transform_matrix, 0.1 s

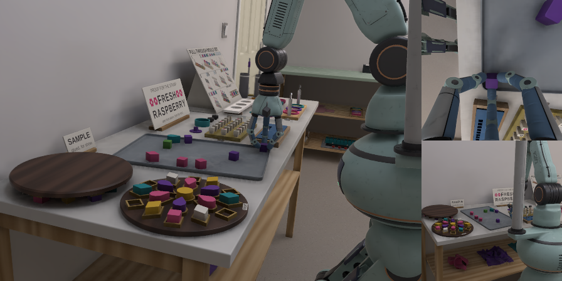R 305 -23 31, 0 0 -100, 97 -23 0, 23, tips 0 -19 147, 17 10 146, -17 10 146. Base. Camera -58 1112 365, 41 -87 -27, -89 -44 5
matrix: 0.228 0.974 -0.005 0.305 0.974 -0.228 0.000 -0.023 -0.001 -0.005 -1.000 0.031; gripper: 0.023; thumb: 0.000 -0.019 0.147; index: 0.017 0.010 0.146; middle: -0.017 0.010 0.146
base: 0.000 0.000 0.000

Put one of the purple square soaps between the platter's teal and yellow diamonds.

matrix: 0.224 0.975 -0.005 0.305 0.975 -0.224 0.000 -0.022 -0.001 -0.004 -1.000 0.048; gripper: 0.008; thumb: 0.000 -0.014 0.144; index: 0.010 0.006 0.143; middle: -0.010 0.005 0.143
